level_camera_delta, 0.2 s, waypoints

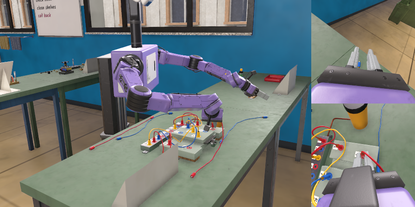R 268 526 1367, 17 73 66, 97 0 -25, 12. L 624 470 1645, 87 50 -3, -4 0 -100, 27. Base. Camera 605, -1 29 96, 100 3 0

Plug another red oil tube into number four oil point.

R500516500499499500488 L500499501499500501500 B500500500
